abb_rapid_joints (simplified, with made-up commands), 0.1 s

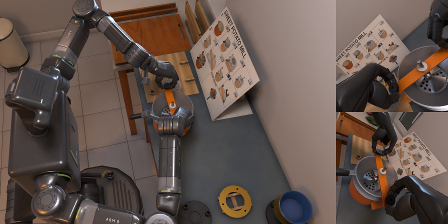R joints 94 28 -79 104 77 -65 26, 467 26 152, 3 3 -100, 60 80 4, 21, tips 14 29 124, 24 65 125, 6 65 125, -9 40 60, -21 40 55. L joints 118 60 -105 124 69 -72 67, 459 223 152, 3 1 -100, -100 3 -3, 21, tips 16 -29 124, 24 -65 125, 6 -65 125, -9 -40 60, -21 -40 55. Torso joints 275. Base. Camera 306 -509 1182, 11 50 -86, 98 -20 1
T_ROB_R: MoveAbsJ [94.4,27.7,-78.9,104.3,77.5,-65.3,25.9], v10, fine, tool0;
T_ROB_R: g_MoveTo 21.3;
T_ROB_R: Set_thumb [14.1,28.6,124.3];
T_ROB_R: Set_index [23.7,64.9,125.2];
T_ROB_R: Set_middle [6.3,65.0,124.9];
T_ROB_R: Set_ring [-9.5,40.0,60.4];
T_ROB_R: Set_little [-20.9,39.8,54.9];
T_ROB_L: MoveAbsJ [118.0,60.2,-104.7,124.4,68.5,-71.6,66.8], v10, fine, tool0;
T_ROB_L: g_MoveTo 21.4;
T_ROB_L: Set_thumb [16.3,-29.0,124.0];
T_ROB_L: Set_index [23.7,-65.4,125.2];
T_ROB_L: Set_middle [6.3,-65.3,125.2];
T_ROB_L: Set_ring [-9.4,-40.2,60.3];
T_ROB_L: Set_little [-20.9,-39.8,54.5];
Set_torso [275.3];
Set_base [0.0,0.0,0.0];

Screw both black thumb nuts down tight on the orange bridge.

T_ROB_R: MoveAbsJ [97.2,24.0,-81.7,108.4,64.2,-76.4,57.7], v200, fine, tool0;
T_ROB_R: g_MoveTo 6.3;
T_ROB_R: Set_thumb [16.2,43.5,120.4];
T_ROB_R: Set_index [22.6,58.2,123.4];
T_ROB_R: Set_middle [6.0,58.5,122.5];
T_ROB_R: Set_ring [-9.5,40.6,57.8];
T_ROB_R: Set_little [-20.9,40.4,52.9];
T_ROB_L: MoveAbsJ [115.4,65.6,-102.5,119.5,82.0,-58.2,32.3], v300, fine, tool0;
T_ROB_L: g_MoveTo 6.8;
T_ROB_L: Set_thumb [15.9,-42.1,120.3];
T_ROB_L: Set_index [22.8,-58.5,123.9];
T_ROB_L: Set_middle [6.3,-58.4,122.9];
T_ROB_L: Set_ring [-10.0,-40.7,57.5];
T_ROB_L: Set_little [-20.9,-40.4,52.7];
Set_base [0.0,-0.1,0.0];
